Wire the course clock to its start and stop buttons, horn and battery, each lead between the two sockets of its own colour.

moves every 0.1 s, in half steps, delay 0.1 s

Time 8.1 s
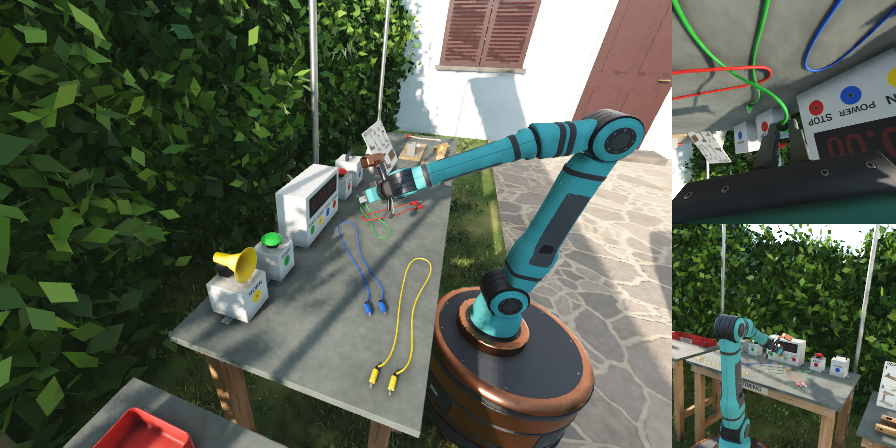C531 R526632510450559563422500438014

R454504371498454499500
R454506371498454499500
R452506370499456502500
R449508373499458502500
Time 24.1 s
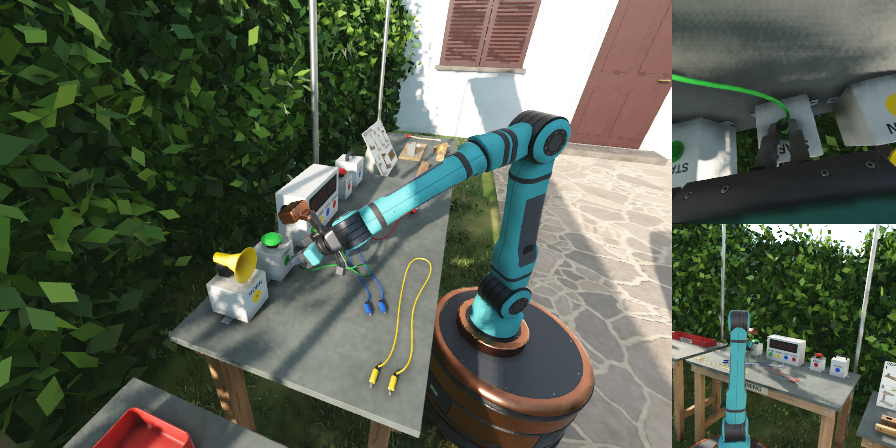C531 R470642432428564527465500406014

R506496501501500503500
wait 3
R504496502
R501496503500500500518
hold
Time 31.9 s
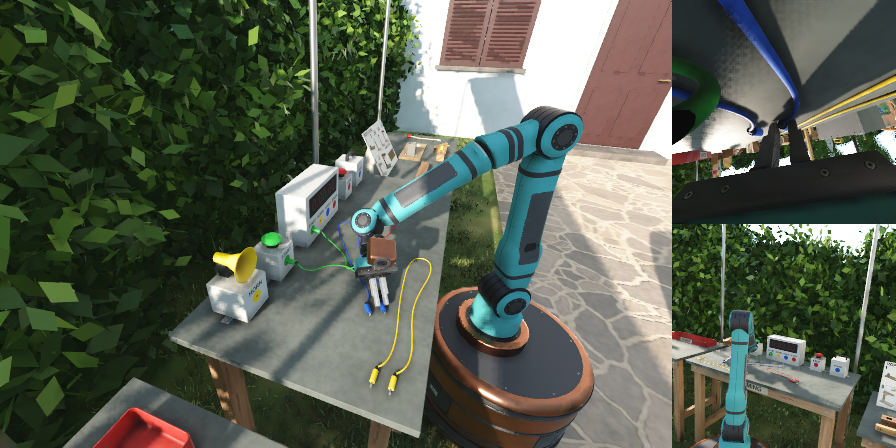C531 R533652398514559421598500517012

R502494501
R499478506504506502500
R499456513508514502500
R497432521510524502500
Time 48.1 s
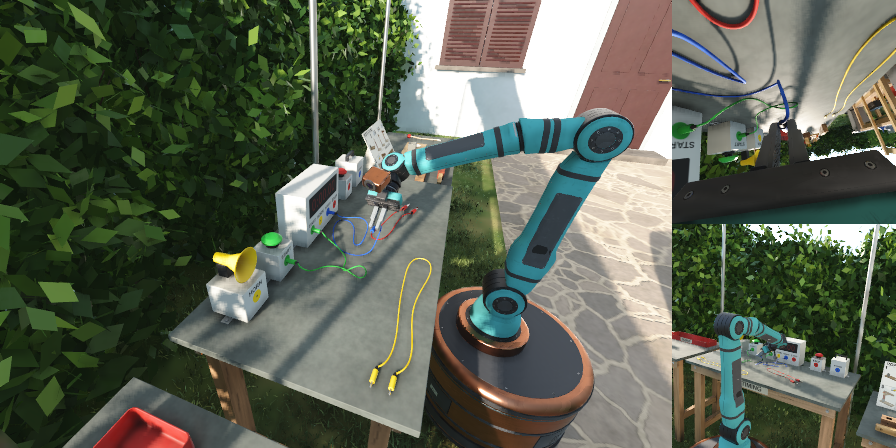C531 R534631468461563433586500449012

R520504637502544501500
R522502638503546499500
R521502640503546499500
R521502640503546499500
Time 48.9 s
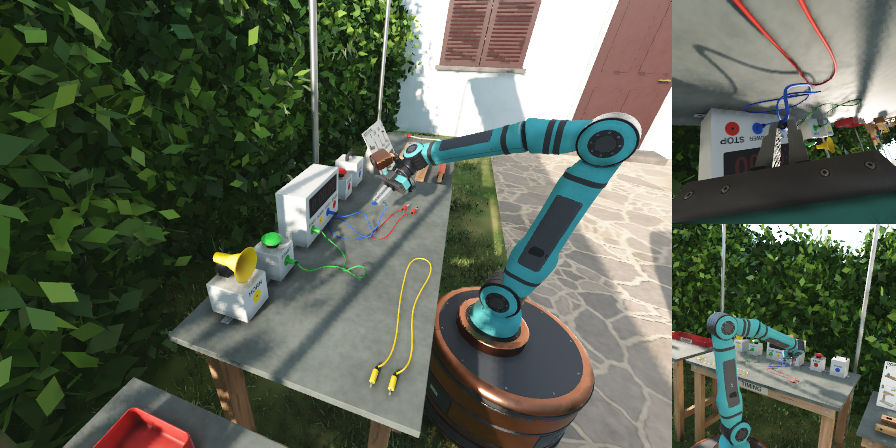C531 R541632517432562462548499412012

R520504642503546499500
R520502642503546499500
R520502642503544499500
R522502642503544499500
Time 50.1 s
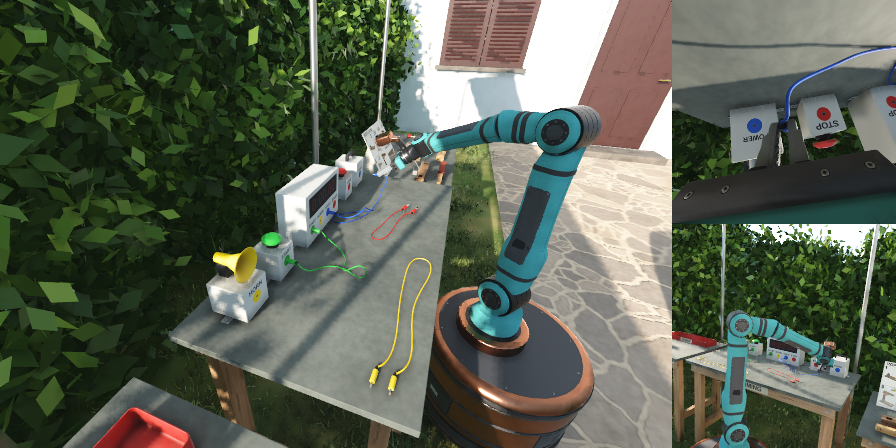C531 R551634590424563518477500403012

R456536590503524499500
R444538558503518499500
R450530532
R462518515
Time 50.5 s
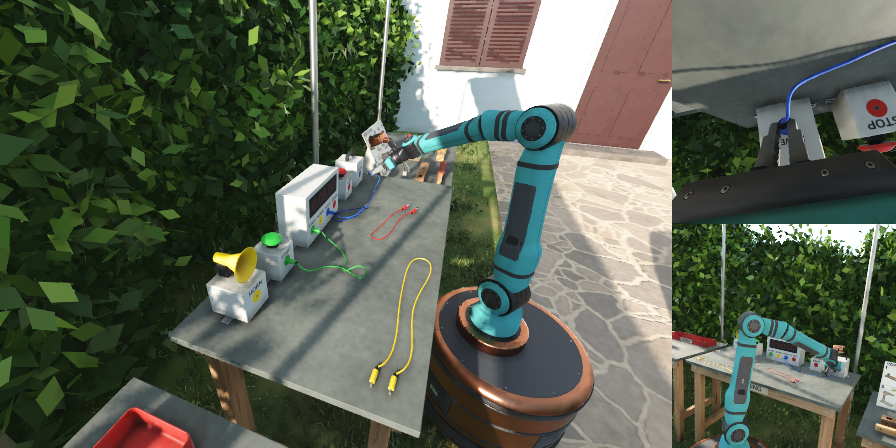C531 R543640603427563527466500406012

R474506508
R486500502
hold
R496498498
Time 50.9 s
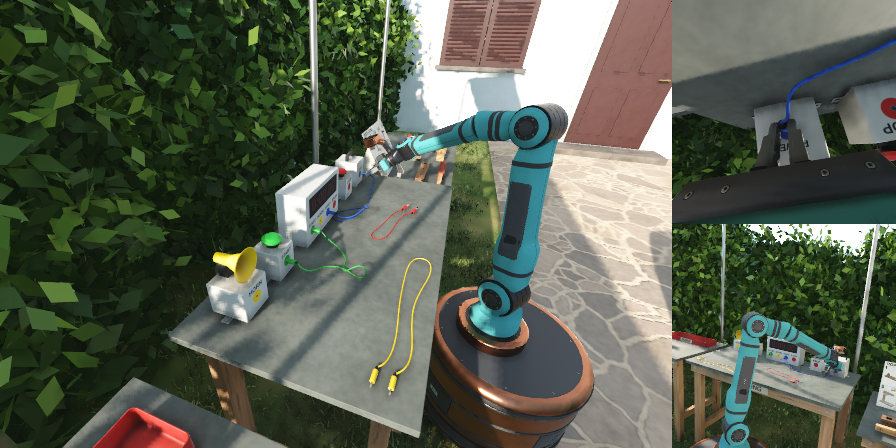C531 R539641605427563527465501406012

hold
hold
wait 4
R501496494
hold
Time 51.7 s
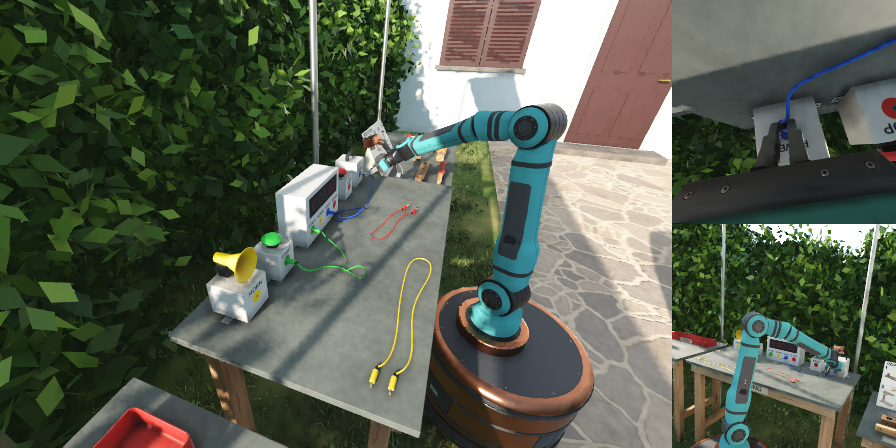C531 R539641605427563527465501406012

hold
R501498498
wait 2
R496498500
R491498500499502502500
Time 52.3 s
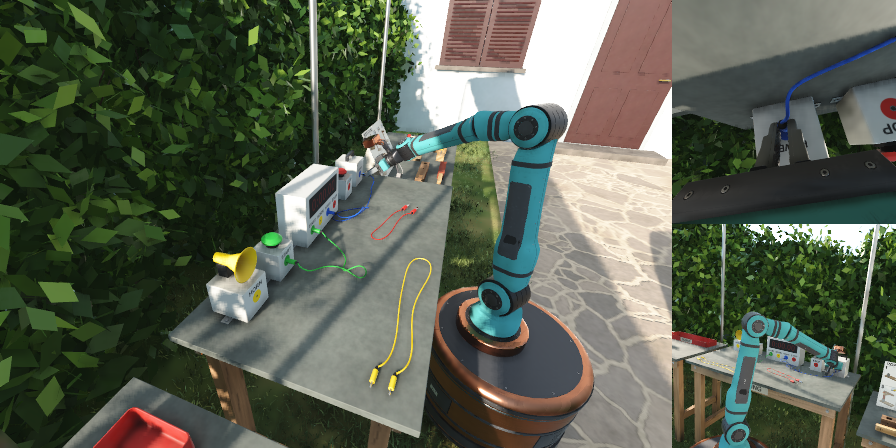C531 R539641604427563527465501406012

R488498503
R488496503
R485496504500500500500
R480496504
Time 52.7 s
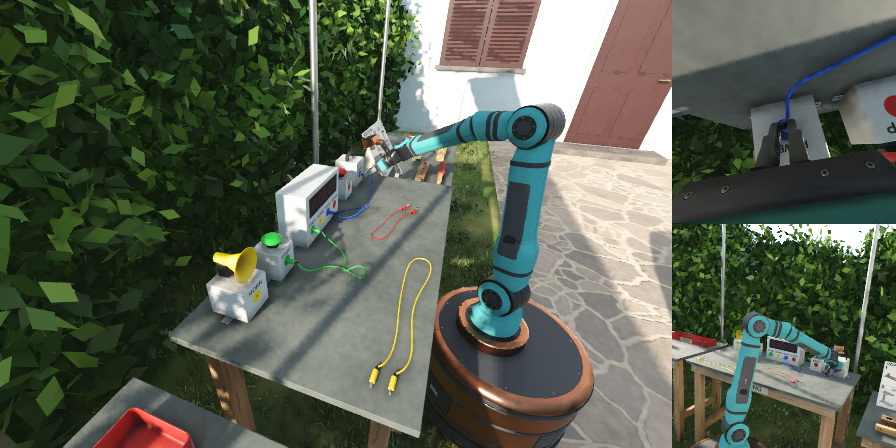C531 R537641605427563527465500407012

R477496507
R474496508
R480496506
hold
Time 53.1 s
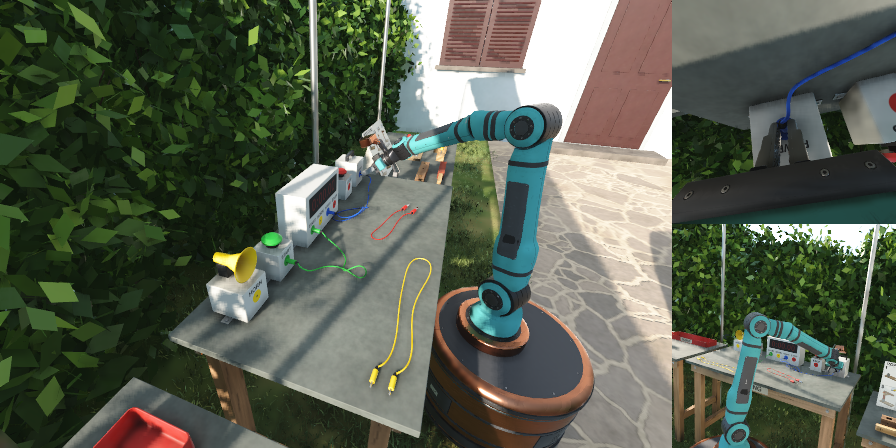C531 R535641606428564527465500406011

R482498505
hold
hold
R490498502
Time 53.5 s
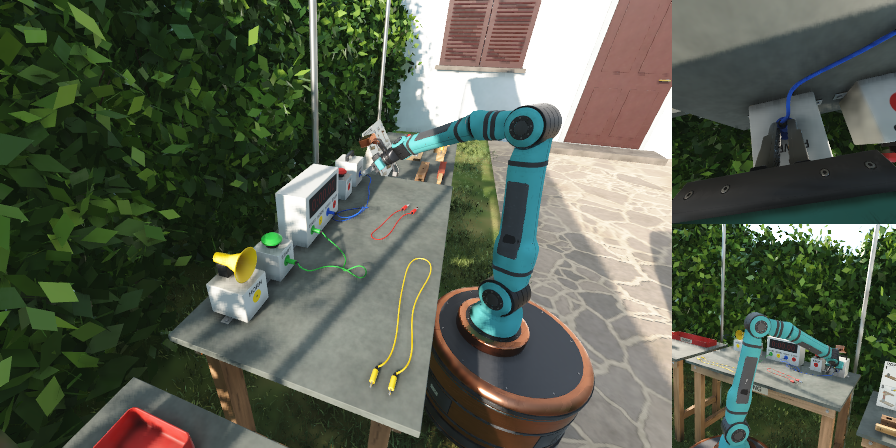C531 R535641606428564527465500407012

R499498497
R502498496
R507498494
hold
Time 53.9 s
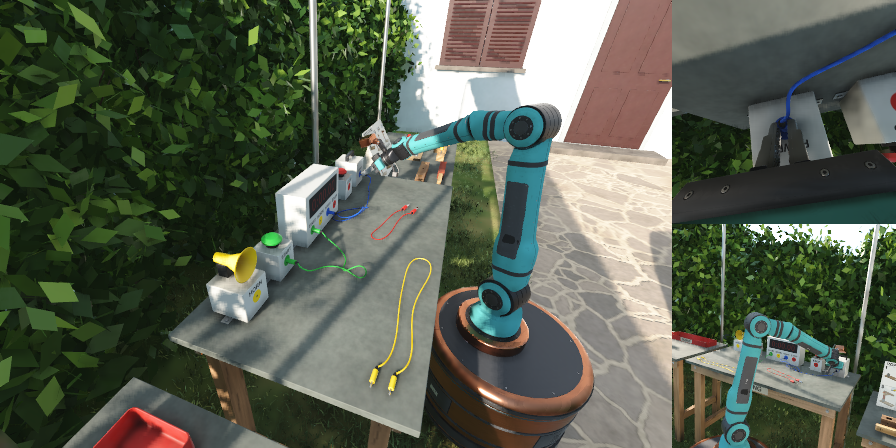C531 R535641606428563528464500407011

hold
hold
R502498496
R499498497498498499521
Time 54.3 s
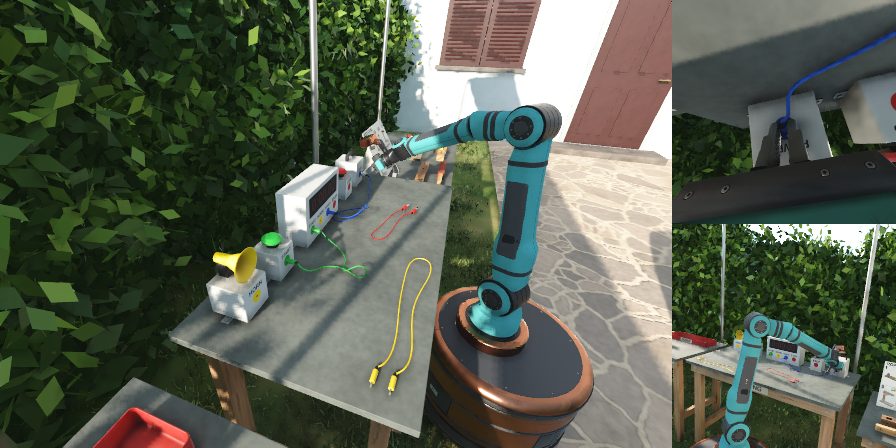C531 R535641606427562528464500407011

hold
hold
hold
R502494496
R512478492
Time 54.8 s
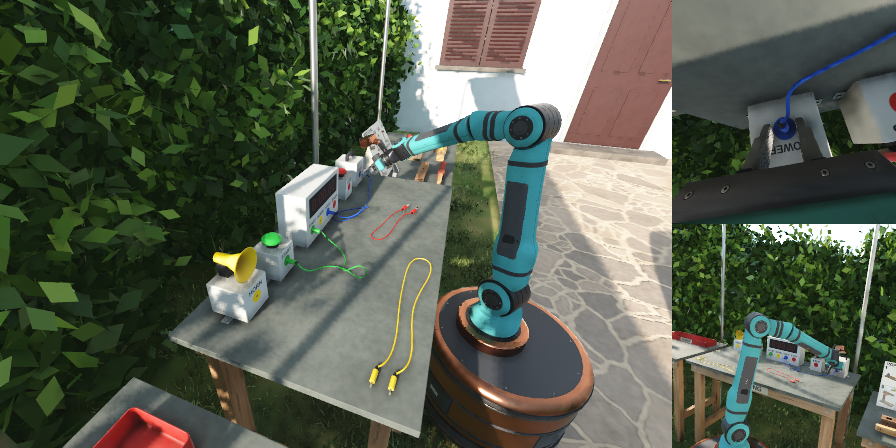C531 R535641606427563527465499406032

R524458487500502500500
R539442474500512496500
R545438459497524492500
R548448443494534489500
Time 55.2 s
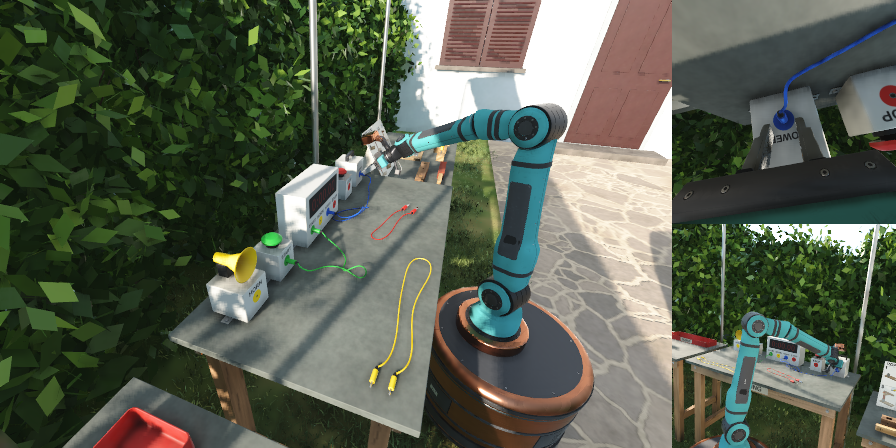C531 R539635603429564529461499408032

R547462436494540489500
R543478432494542489500
R538488432494544489500
R536492433493544490500
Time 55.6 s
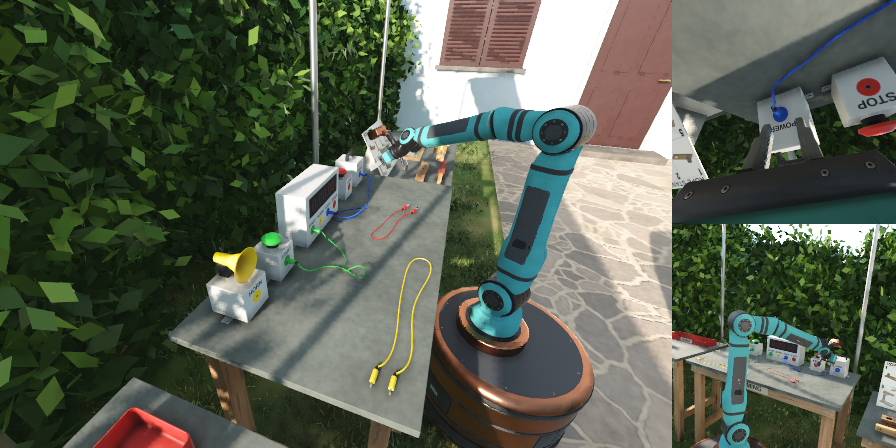C531 R547629593442570542441499419032

R533496434493546492500
R535496435493546492500
R534496436493546492500
R533496438494546495500
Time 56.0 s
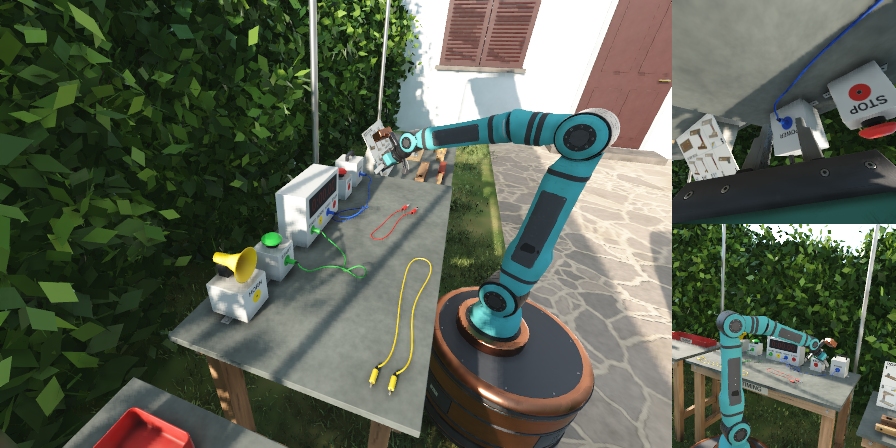C531 R552629581459575552421500438032

R532496440494548495500
R532496440495548497500
R532496440495548497500
R532498440495548497500
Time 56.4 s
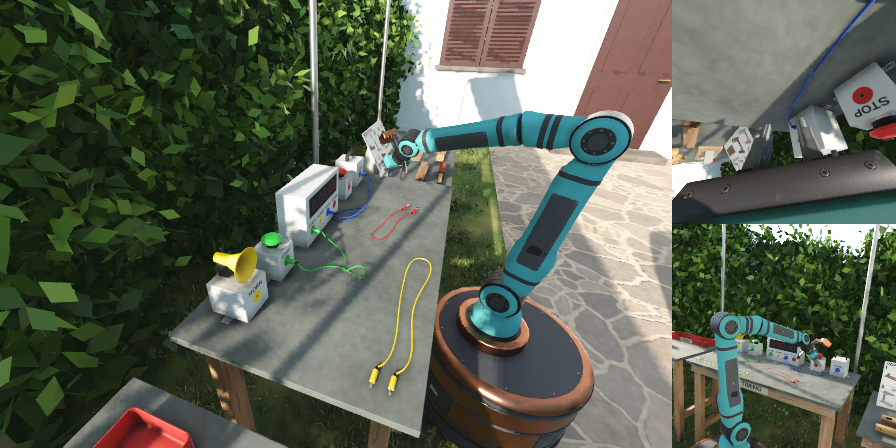C531 R558629570476577559407500463032

R533498438496546498500
R533498438496546498500
R533498438498546499500
R531500437498548499500
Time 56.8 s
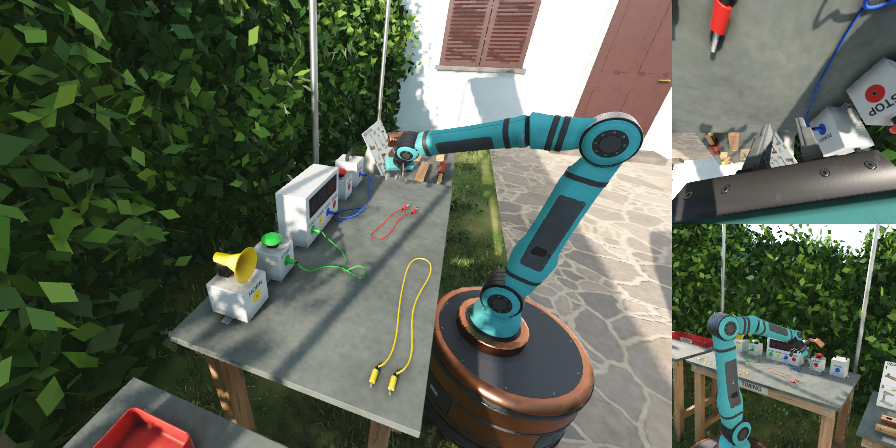C531 R563628560494579561400500490032

R532502435498548499500
R534504432498548499500
R536506431500546500500
R537508429500546500500
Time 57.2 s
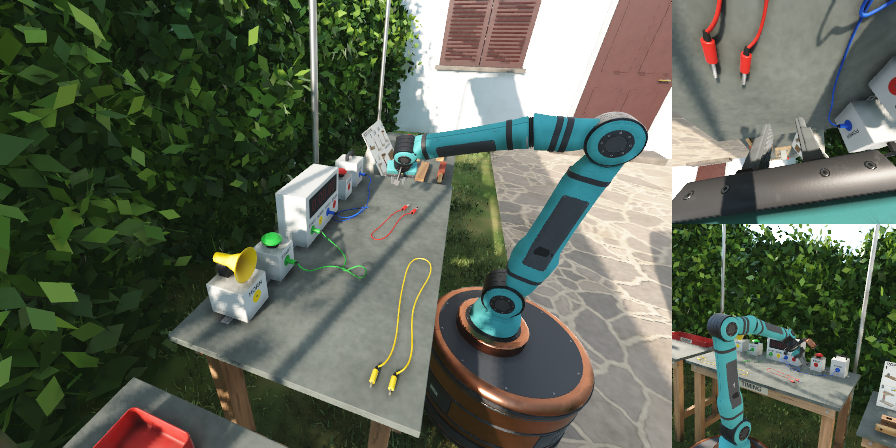C531 R569629548511579560402500519032

R538512427501546498500
R539518425501546498500
R539524425502544496500
R537528440502536496500
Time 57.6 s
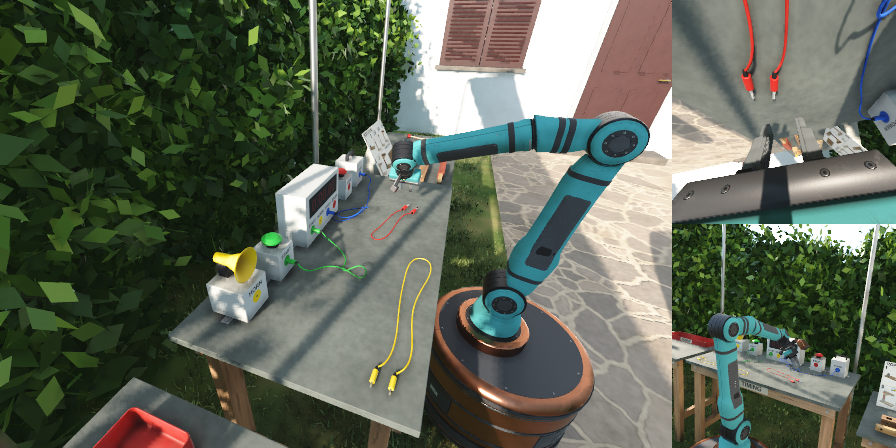C531 R575631536528578556411499545032

R533528458502526496500
R524524480
R520518496
R512510503
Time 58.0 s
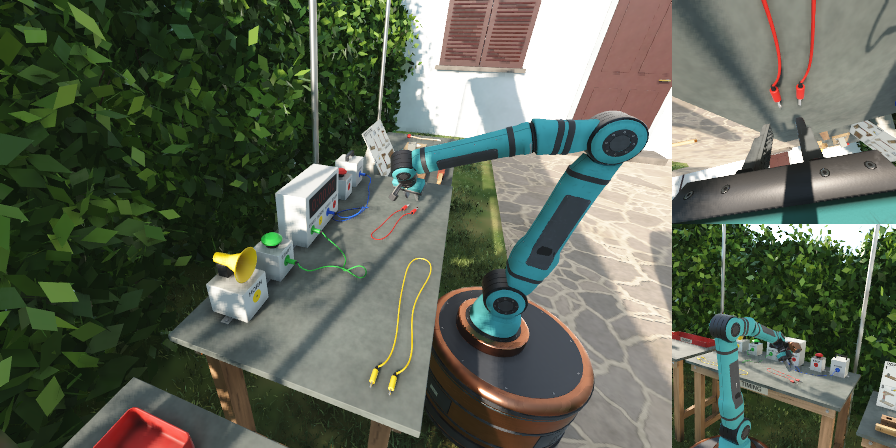C531 R580636529537576553418499558032

R507504503
hold
R502500501
hold
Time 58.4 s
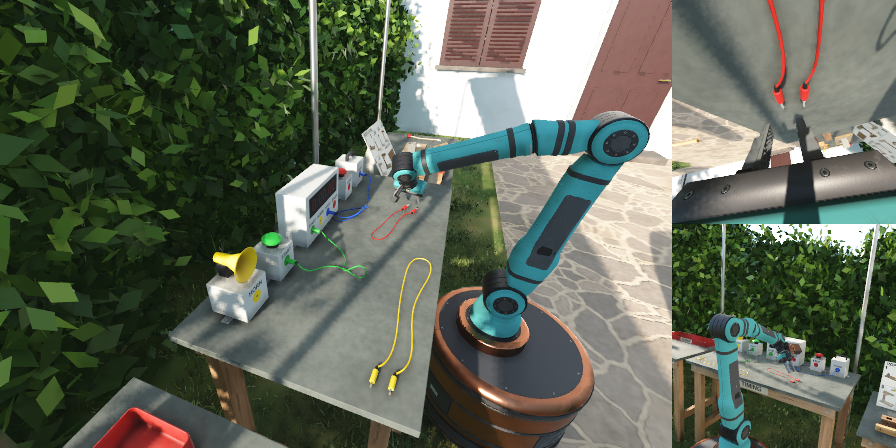C531 R581637530537577553418500558032

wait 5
R502498501
hold
hold
R503498499
hold
hold
R504512502506500496500
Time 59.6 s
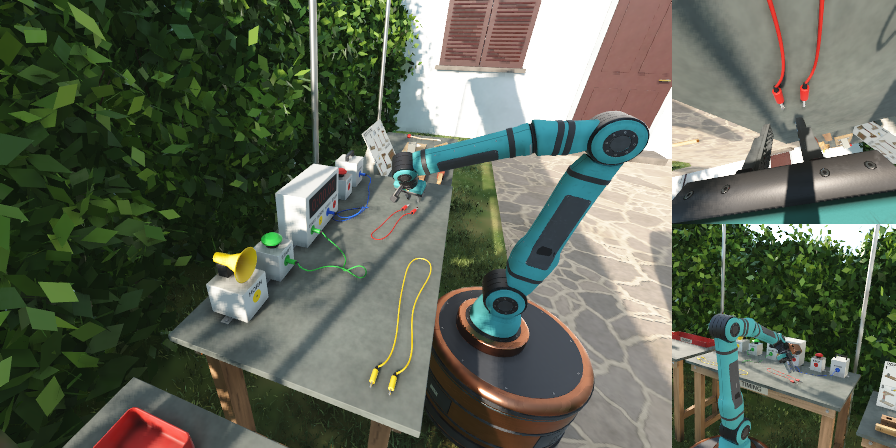C531 R581637530537577553418500558032

R505528503512500492500
R507544503519498487500
R507550503523498484500
R505550503519498487500
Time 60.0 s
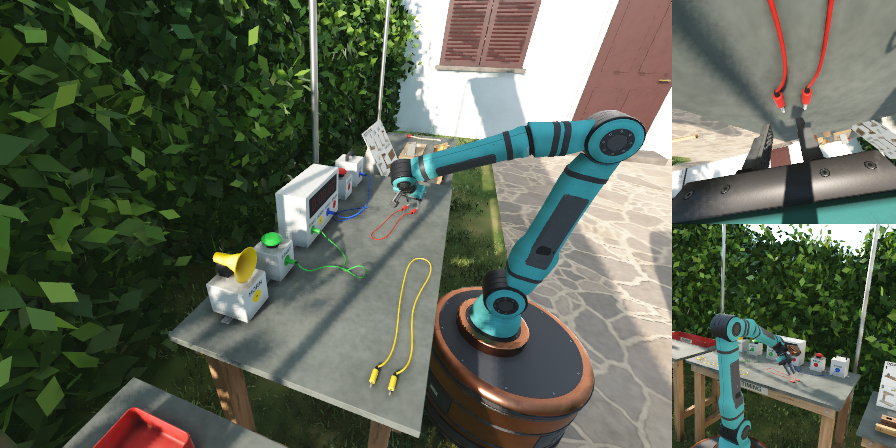C531 R582643531541570559418500557032

R504546502513498491500
R504538502
R503528499503500499500
R503516499
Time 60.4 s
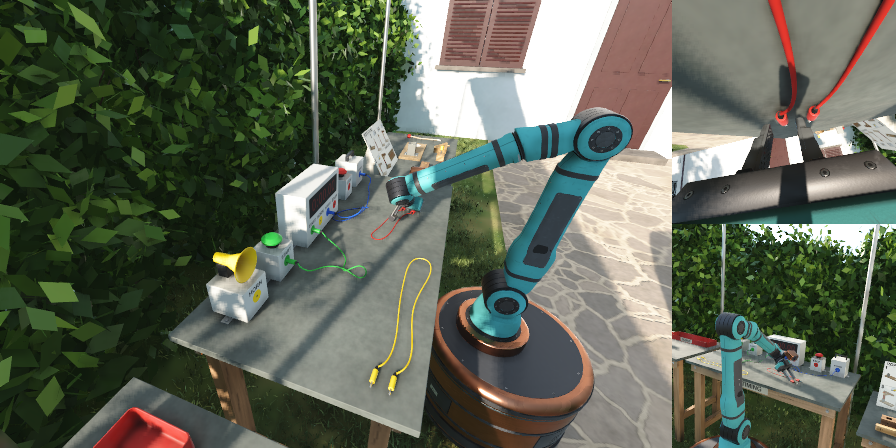C531 R583651531544563564417500556032

hold
hold
hold
R500498500500500500468
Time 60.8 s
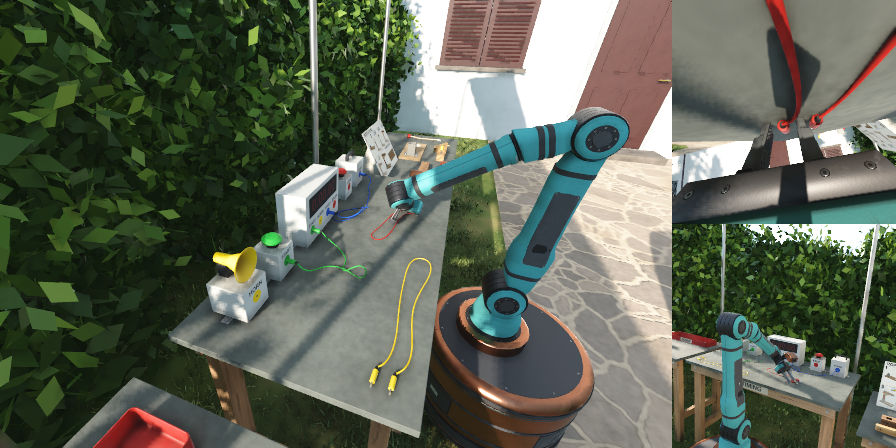C531 R583652531544563564418500557032

hold
hold
hold
R503496499
R500486500497494501500
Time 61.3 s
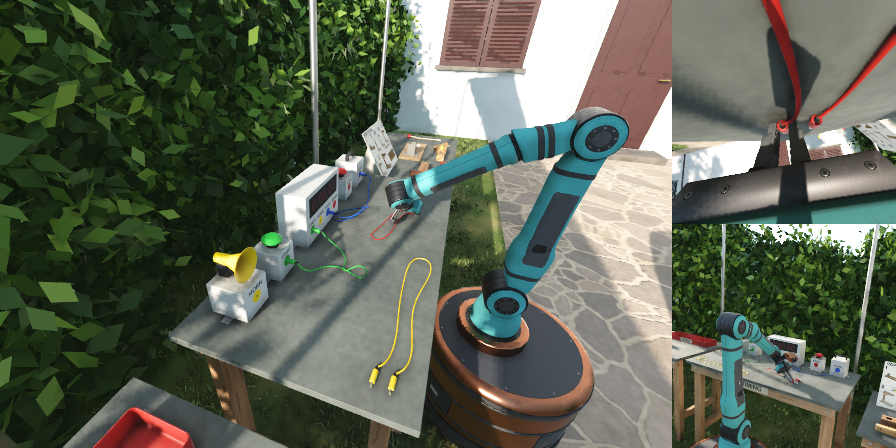C531 R582652531544563564418500557014

R497474503494488504500
R494460504490480507500
R491452505490474508500
R490444507488466508500
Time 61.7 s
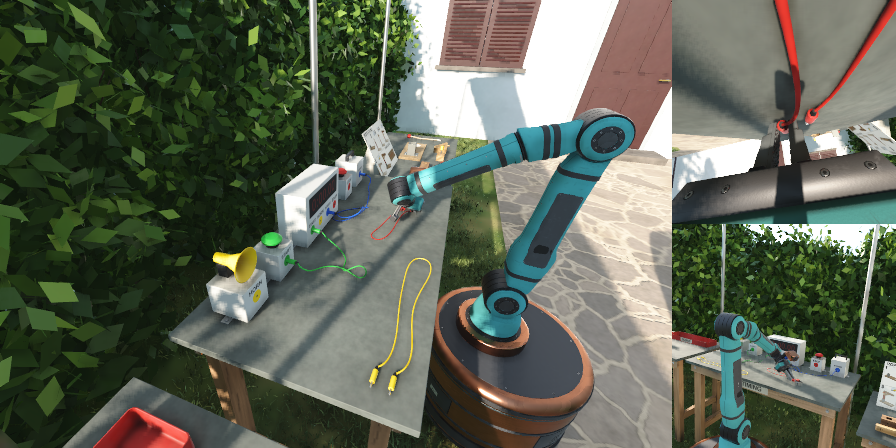C531 R582648532537567565413500550014

R487440509489462506500
R483438512489458506500
R478442514489456506500
R474448519489456504500
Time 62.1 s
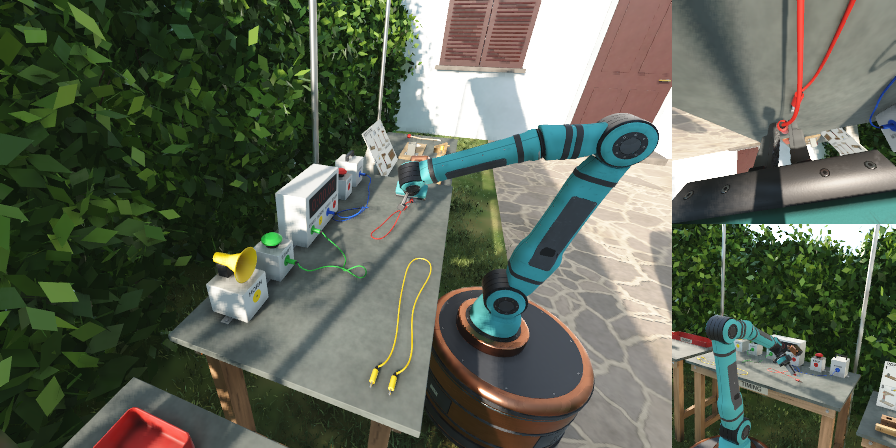C531 R579638534520573566404500529014

R471456524490456502500
R464466530490454502500
R461476533493454501500
R460484534495454502500
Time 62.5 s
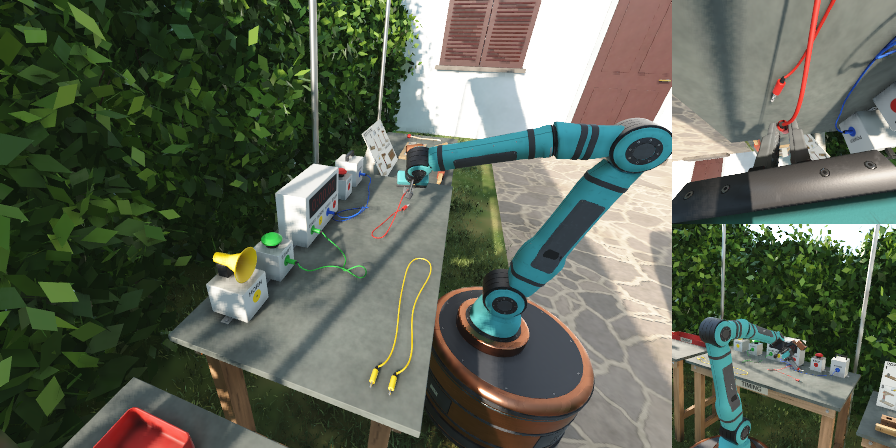C531 R573631538501577563400501502014

R458492533497454501500
R460498534497454501500
R460502534499454502500
R460506534501454503500
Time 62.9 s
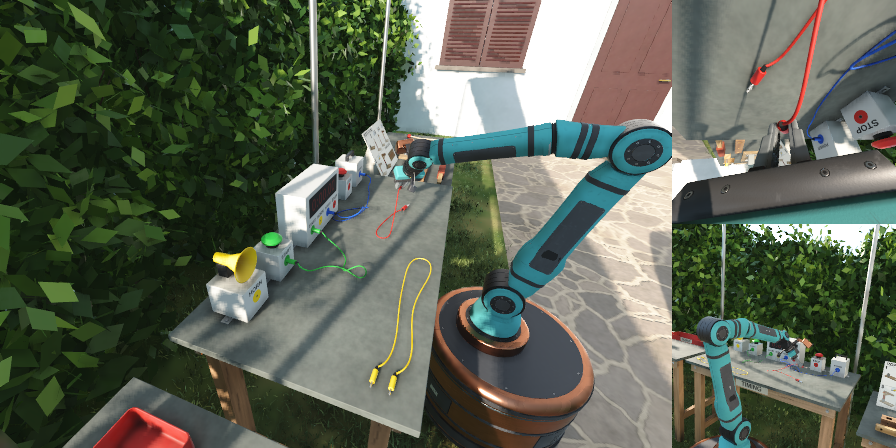C531 R566630544484579559404500474014

R458506533503454503500
R457508531504454502500
R457508531505454503500
R455510530506456505500
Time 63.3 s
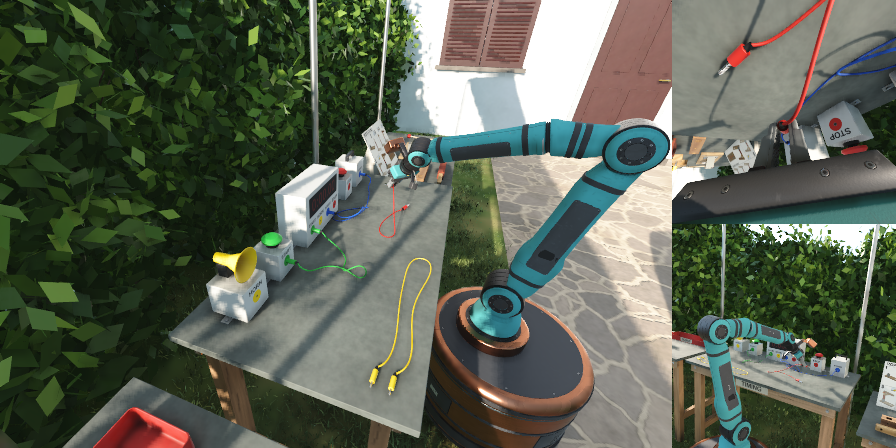C531 R558631550468578553415500448014

R455512530507456508500
R453514529507456508500
R452516528508454510500
R451516526508456510500
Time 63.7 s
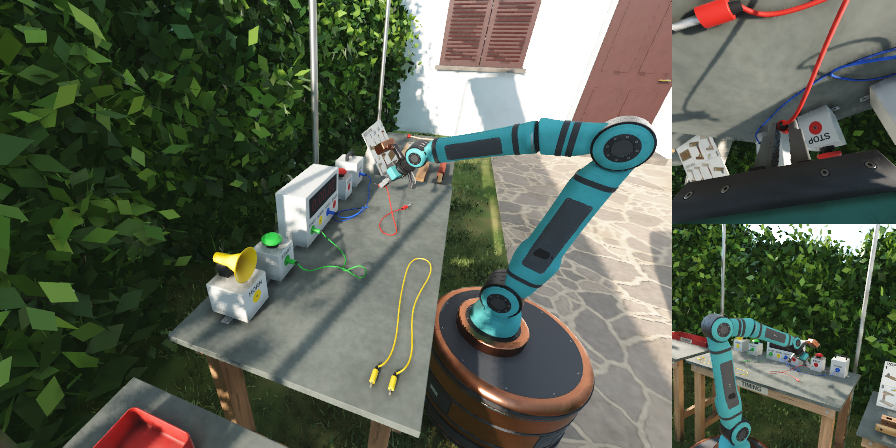C531 R550634555451575545432500427014

R450518523508458512500
R449520520508462512500
R447522520509464515500
R449520520509468515500
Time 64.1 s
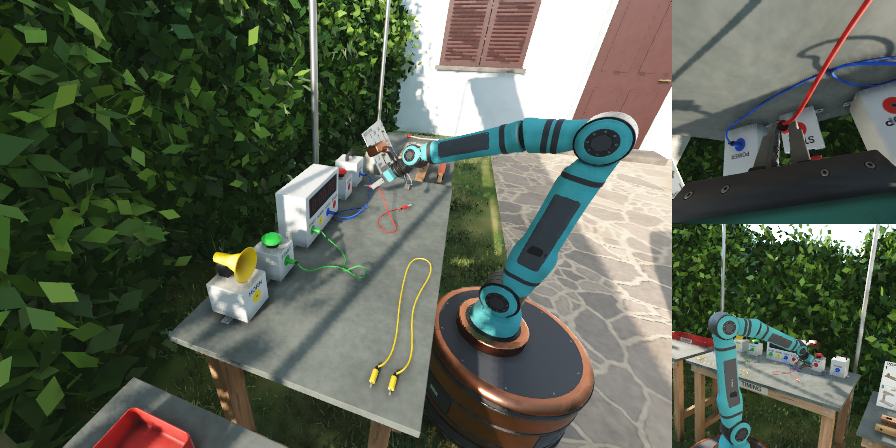C531 R540638560437569535452500412014

R451518519507474514500
R456512515
R461506513
R467502509
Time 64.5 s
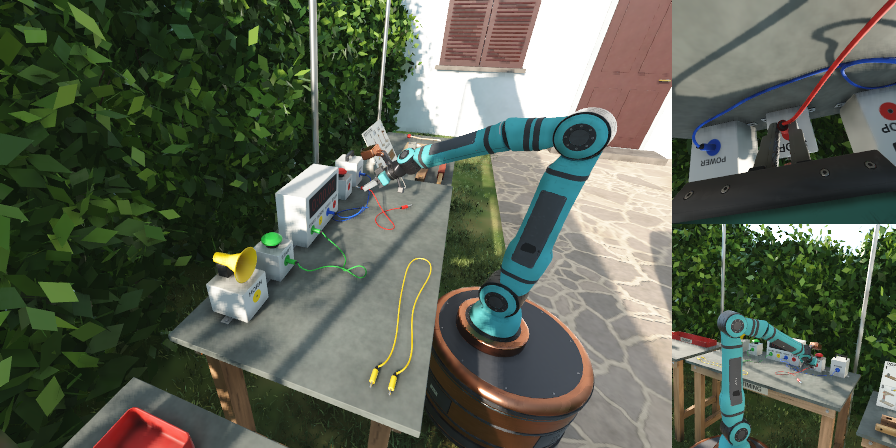C531 R532641563428563528464500407014

R474500508
R480498506
R482496505
R488496503
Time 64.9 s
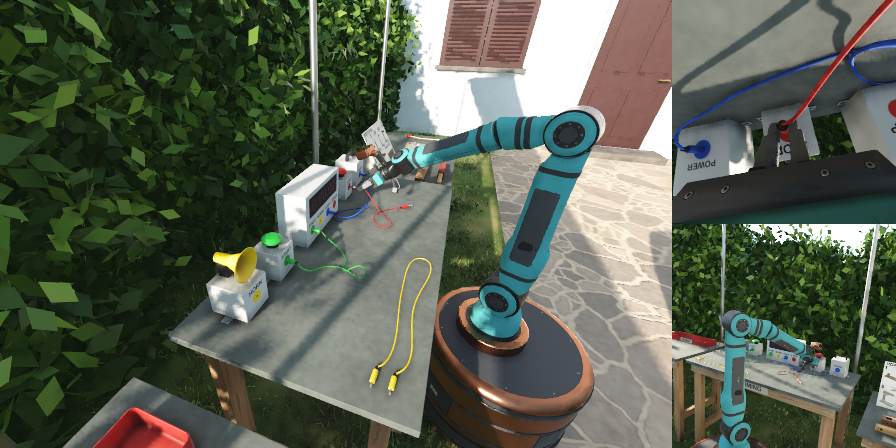C531 R527642565427563527465500406014

hold
R498498499
hold
hold
R493498501
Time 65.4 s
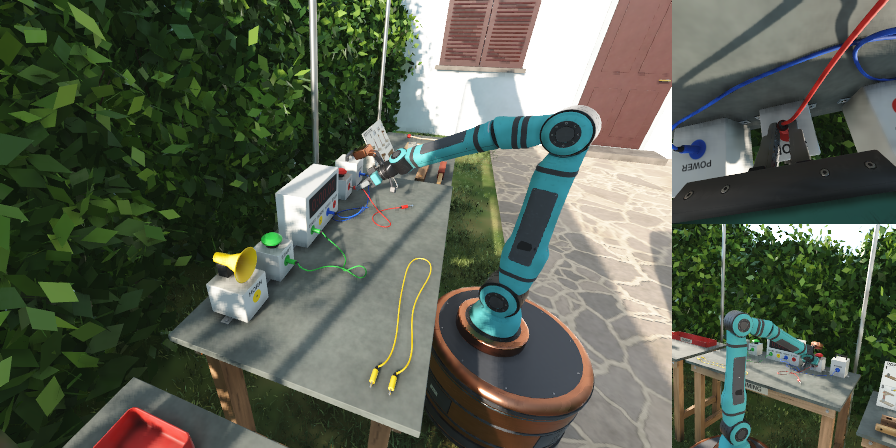C531 R526642565427563527465500407014

R485496504
R479498508
R476498509
R476498509
